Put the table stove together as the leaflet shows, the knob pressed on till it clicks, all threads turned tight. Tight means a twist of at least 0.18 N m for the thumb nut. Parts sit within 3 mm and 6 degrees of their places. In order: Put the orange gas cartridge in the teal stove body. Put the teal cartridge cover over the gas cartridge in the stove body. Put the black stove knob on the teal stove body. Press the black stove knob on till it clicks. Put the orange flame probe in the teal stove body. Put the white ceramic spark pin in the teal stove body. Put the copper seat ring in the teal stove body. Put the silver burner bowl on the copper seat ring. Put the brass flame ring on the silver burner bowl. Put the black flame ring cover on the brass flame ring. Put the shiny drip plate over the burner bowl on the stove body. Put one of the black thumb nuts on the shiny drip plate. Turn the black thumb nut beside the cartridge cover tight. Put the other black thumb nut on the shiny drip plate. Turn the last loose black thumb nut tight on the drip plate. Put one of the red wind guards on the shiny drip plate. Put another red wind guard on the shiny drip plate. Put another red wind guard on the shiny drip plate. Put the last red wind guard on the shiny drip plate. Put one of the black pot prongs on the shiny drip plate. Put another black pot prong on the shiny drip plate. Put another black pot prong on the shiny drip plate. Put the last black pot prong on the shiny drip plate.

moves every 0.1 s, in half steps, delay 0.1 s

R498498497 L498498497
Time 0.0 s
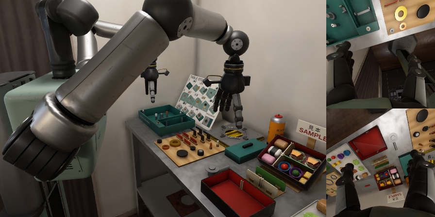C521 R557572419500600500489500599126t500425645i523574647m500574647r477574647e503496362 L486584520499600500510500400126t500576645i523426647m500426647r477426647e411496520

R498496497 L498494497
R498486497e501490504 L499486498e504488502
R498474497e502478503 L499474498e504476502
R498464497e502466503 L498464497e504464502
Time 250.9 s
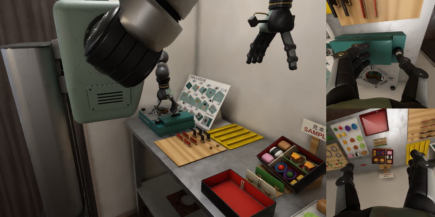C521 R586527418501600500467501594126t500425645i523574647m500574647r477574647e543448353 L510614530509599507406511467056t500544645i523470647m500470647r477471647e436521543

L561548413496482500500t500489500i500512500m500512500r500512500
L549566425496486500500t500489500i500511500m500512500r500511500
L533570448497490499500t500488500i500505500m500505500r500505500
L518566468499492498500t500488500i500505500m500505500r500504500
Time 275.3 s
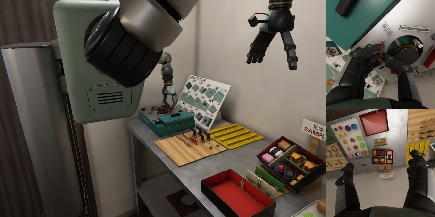C521 R585527418501600500467500594126t500425645i523574647m500574647r477574647e543447352 L513621578509600498406510532000t500509645i523494647m500493646r477494647e447524543

L496504500495500494500
L497508497
L497508497499500498500
L498508496
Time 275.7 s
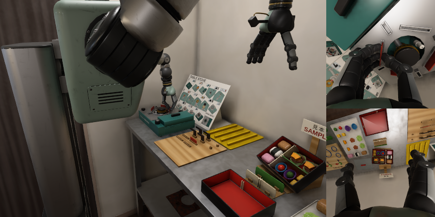C521 R585527418500600500467500594126t500425645i523574647m500574647r477574647e543447352 L513623578512599495406513531000t500509645i523494647m500493646r477494647e447525543

L498508496
hold
L498500496
hold
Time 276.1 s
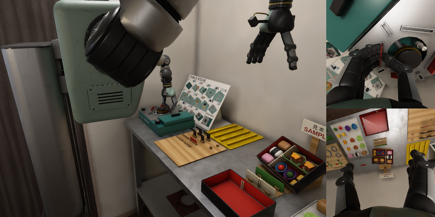C521 R586527418500600500467500594126t500425645i523574647m500574647r477574647e543447352 L513624578512599495406513531000t500509645i523494647m500493646r477494647e447526543

hold
Lt500491496i500506497m500504498r500505498
L499496498t500498500i500501500m500501500r500501500
Lt500501500i500499500m500499500r500499500
L498496496
Lt500501499i500499499m500499499r500499499
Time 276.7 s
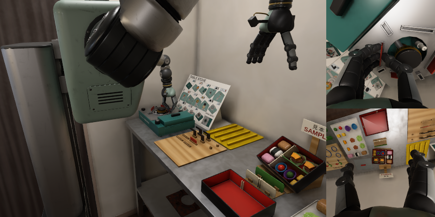C521 R586527418500600500467500594126t500425645i523574647m500574647r477574647e543447352 L513624578512599495406513531001t500510645i523492647m500492646r477492647e447526543

Lm500499500
Lt500504500i500496500m500496500r500496500
L498494496t500507500i500493500m500494500r500493500
L498478496t500506500m500495500r500494500
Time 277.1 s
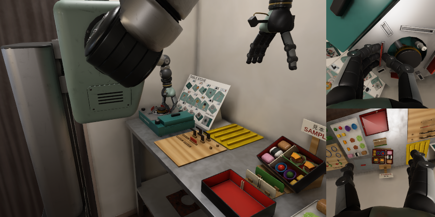C521 R586527418500600500467500594126t500425645i523574647m500574647r477574647e543447352 L513624578512599495406513531005t500513645i523490647m500490646r477490646e447525543

L500460496t500503500
L502450486500498500500
L507448473500492500500
L517464446500484500500m500499500
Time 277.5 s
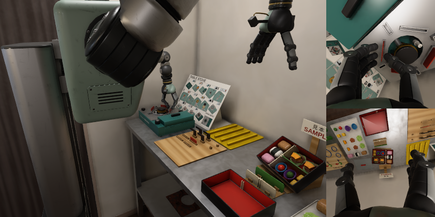C521 R586527418500600500467500594126t500425645i523574647m500574647r477574647e543447352 L514616576512599495406513530013t500517645i523485647m500486646r477485646e444522543

L528478421499478503500e498490501
L534488401499472503500
L541490387501466502500
L541498382501464502500
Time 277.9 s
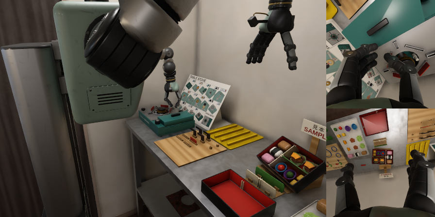C521 R586527418500600500467500594126t500425645i523574647m500574647r477574647e543448352 L520612559512599497401512512014t500517645i523485647m500485646r477485646e443521544

L539506383499466503500
L538518381499466503500
L539528388500466500500
L538536386500466500500e568534485
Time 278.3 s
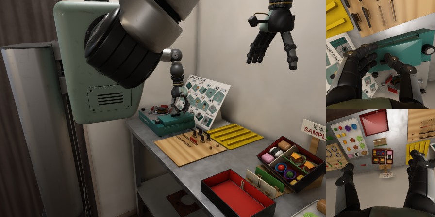C521 R586527418500600500467500594126t500425645i523574647m500574647r477574647e543448353 L529614534510599500401510487014t500517645i523485647m500485646r477485646e453527542

L539538388502466499500e579524481
L537538393502468499500e585514479
L533538404502470499500e581520474
L525542425500476500500
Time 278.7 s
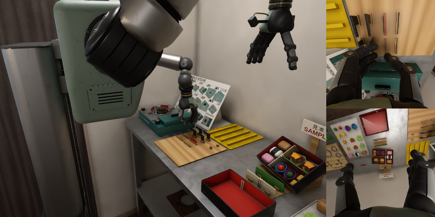C521 R586528418500600500467501594126t500425645i523574647m500574647r477574647e543447352 L537623511510599504407510464014t500517645i523485647m500485646r477485646e469531538

L513548452500486500500
L504544476500494500500
L500534491
L499518498
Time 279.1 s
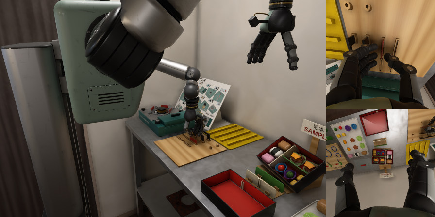C521 R586527418500600500467500594126t500425645i523574647m500574647r477574647e543447352 L540633502509600504411510455014t500517645i523485647m500485646r477485646e475537534

hold
hold
hold
L497508499499500498500
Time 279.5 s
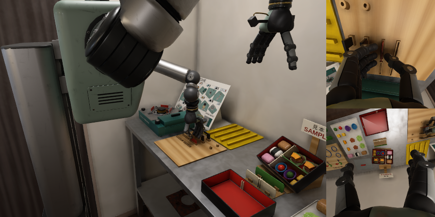C521 R586527418501600500467500594126t500425645i523574647m500574647r477574647e543447352 L540635502509600504411510455014t500517645i523485647m500485646r477485646e475538534

L497518499
L497520499499500498500
L498516496
hold
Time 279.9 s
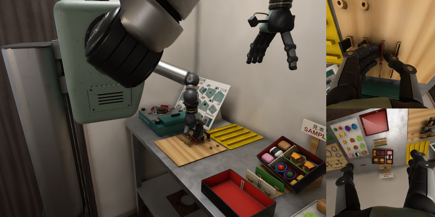C521 R586527418500600500467500594126t500425645i523574647m500574647r477574647e543447352 L540639502510599504411510455014t500517645i523485647m500485646r477485646e474540534

hold
hold
L499498498t500497500i500504500m500502500r500503500
Lt500495500i500505500m500504500r500504500
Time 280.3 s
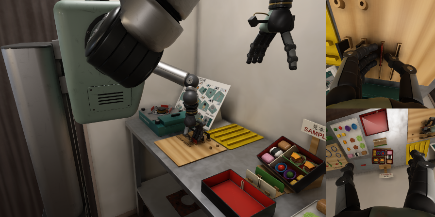C521 R586527418500600500467500594126t500425645i523574647m500574647r477574647e543447352 L540639502510599504411511455013t500516645i523485647m500485646r477485646e474540534

Lt500495500i500505500r500504500
Lt500495500i500505500m500504500r500504500
Lt500495500i500505500m500504500r500504500
Lt500495500i500505500m500504500r500504500
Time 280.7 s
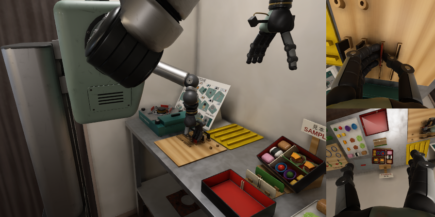C521 R586527418500600500467500594126t500425645i523574647m500574647r477574647e543447352 L540639502510599504411510455004t500512645i523491647m500489646r477490646e474540534

Lt500495500i500505500m500504500r500505500
Lt500500499i500501499m500504500r500505500
Lt500498499i500502499m500499500r500501500
Lt500492496i500505498m500502499r500502498
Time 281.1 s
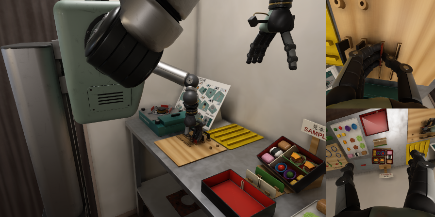C521 R585527418501600500467500594126t500425645i523574647m500574647r477574647e543447352 L540639502510599504411510455001t500511646i523492647m500493647r477493647e474540534

Lt500485493i500508497m500504498r500504497
Lt500482491i500509496m500508496r500507496
Lt500484492i500509496r500508497
Li500510496m500507497
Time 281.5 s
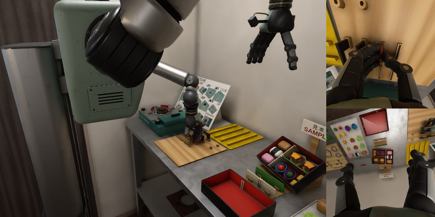C521 R586527418500600500467500594126t500425645i523574647m500574647r477574647e543447352 L540639502510599504411510455000t500508645i523493647m500493646r477493646e474540534

hold
hold
L499472498
L496448502500498500500
L486436513500494500500
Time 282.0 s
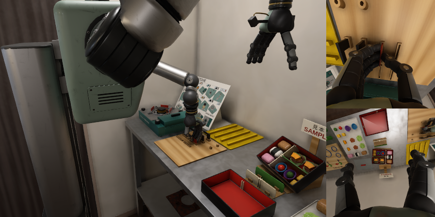C521 R586527418500600500467500594126t500425645i523574647m500574647r477574647e543447352 L540636502510599503411511455000t500508645i523493647m500493646r477493646e473538535

L474436529500490500500
L460438551501482502500
L446444571501474502500
L437444584500470500500
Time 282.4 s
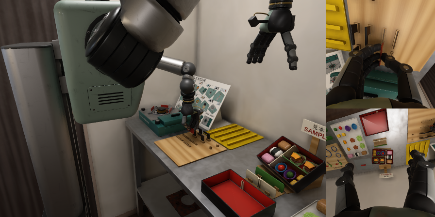C521 R586527418500600500467500594126t500425645i523574647m500574647r477574647e543447352 L534623511509599505417510446000t500508645i523494647m500493646r477493646e463530540

L434444587500470500500
L430452589501468502500e422454516
L431464591501468502500
L430474593502466499500
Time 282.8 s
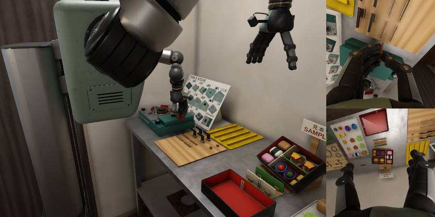C521 R585527418501600500467500594126t500425645i523574647m500574647r477574647e543447352 L519612531507599507432510428000t500508645i523494647m500493646r477493646e444521544

L430484593502466499500
L433492585503470501500
L442500575503474501500
L446512571502474499500
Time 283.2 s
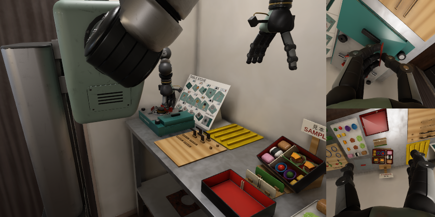C521 R585527418500600500467500594126t500425645i523574647m500574647r477574647e543447352 L507609548506599509448511415000t500508645i523494647m500493646r477493646e433516543

L446524571502476499500
L453530561504480498500
L462534546504484498500
L477534526502490499500
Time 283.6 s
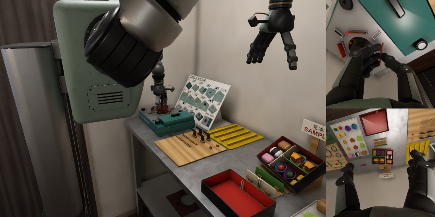C521 R586527418500600500467500594126t500425645i523574647m500574647r477574647e543447352 L495615565504599512466512407000t500508645i523494647m500493646r477493646e425514542

L491530509
L496518500501498502500
hold
L499496498502500499500
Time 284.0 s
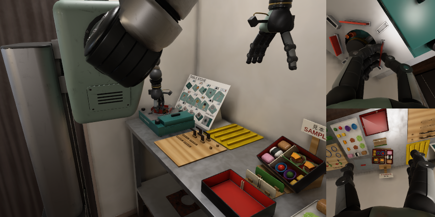C521 R586527418500600500467500594126t500425645i523574647m500574647r477574647e543447352 L493621568503599512469512406000t500508645i523494647m500493646r477493646e427516542

Lt500485493r500509496
L498498496
hold
hold
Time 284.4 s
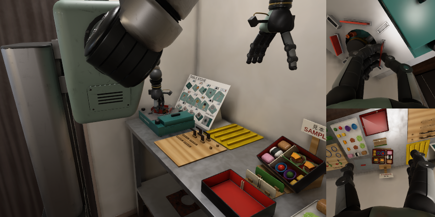C521 R585527418501600500467500594126t500425645i523574647m500574647r477574647e543447352 L493621568504599513469513406000t500509645i523494647m500493646r477493646e426515542

hold
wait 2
L498500496501500497500
L498502496504500494500
L498504496504500494500
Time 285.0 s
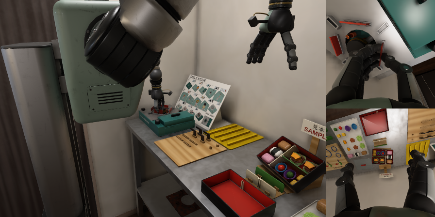C521 R586527418500600500467500594126t500425645i523574647m500574647r477574647e543447352 L493622568505599513469514406000t500509645i523494647m500493646r477493646e425515542

L498506496
L498508496
L499510498
L499508498
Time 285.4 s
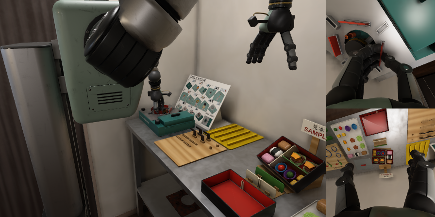C521 R585527418501600500467500594126t500425645i523574647m500574647r477574647e543447352 L493623568507599514469516406000t500509645i523494647m500493646r477493646e425515542

hold
hold
Lt500491496i500506497m500504498r500505497
Lt500498500i500501500m500501500r500501500
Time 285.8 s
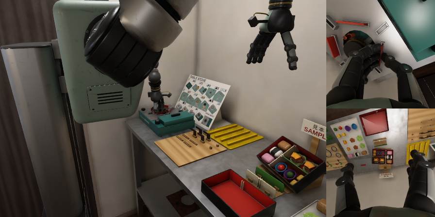C521 R585527418500600500467500594126t500425645i523574647m500574647r477574647e543447352 L493624568507599514469516406000t500509645i523493647m500493646r477493646e425515542

Lt500501500i500499500m500499500r500499500
L499496498
Lt500501500i500499500m500499500r500499500
L499498498m500499500
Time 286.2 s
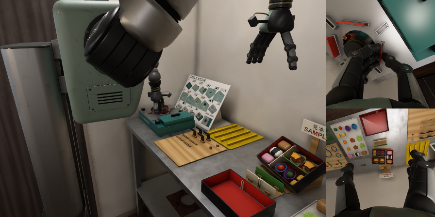C521 R585527418500600500467500594126t500425645i523574647m500574647r477574647e543447352 L493624568507599514469516406001t500510645i523492647m500491646r477491647e425515542

Lt500504500i500496500m500496500r500496500
L498494496t500508499i500492499m500493500r500493500
L498478496t500508499r500494500
L500460496t500505500m500496500
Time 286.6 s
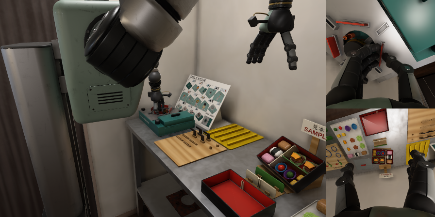C521 R586527418500600500467500594126t500425645i523574647m500574647r477574647e543447352 L493624568507599514469516406007t500513645i523489647m500488646r477488647e425515542

L505452491501512502500t500502500i500498500
L511452486501528506500
L520464480501544508500
L527478472500558511500
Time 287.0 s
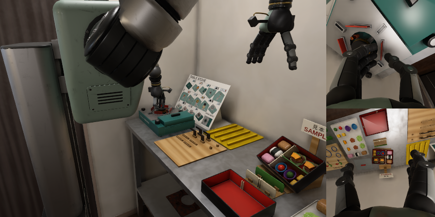C521 R585527418501600500467500594126t500425645i523574647m500574647r477574647e543447352 L495614566507599514456516412015t500518645i523484647m500484646r477484647e424513542

L530488469500566511500
L532492468499570512500
L532492468500574513500
L533492467500574513500
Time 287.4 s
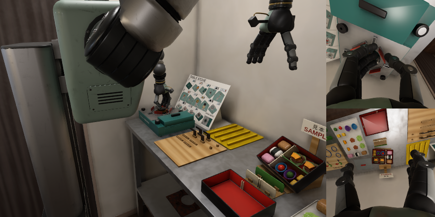C521 R586527418500600500467500594126t500425645i523574647m500574647r477574647e543447352 L500612561505599512422511438015t500518645i523484647m500484646r477484647e428515543

L533494465499574512500e540506506
L531496466498574510500e541508503
L532496468500572509500e538512502
L531500466498574510500e540512501
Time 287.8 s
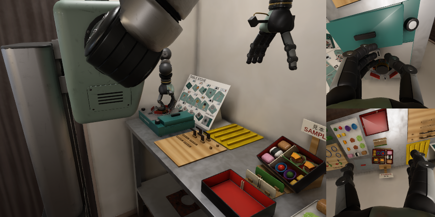C521 R586527418501600500467501594126t500425645i523574647m500574647r477574647e543447352 L508611554503600509401504489015t500518645i523484647m500484646r477484647e436517544

L533498467497574508500
L532498468497572508500
L531500466497574508500
L532500468495574509500e552498498
